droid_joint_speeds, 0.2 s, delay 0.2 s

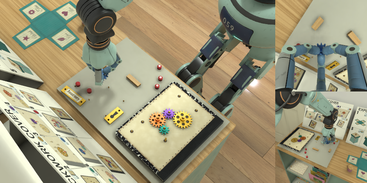R joints 6 39 82 1 49 -116, 559 -61 854, 1 -1 -100, -34 94 -1, 8, tips 0 -12 132, 10 6 132, -11 7 132. Torso joints 240. Camera 839 442 1713, -33 -39 -86, -80 60 3

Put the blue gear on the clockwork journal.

[-0.42, -0.05, 0.13, -0.12, -0.07, 0.14, 1.00, 0.000, 0.000, 0.000, 0.000, 0.000, 0.000, 0.000, 0.000, 0.000, 0.000]
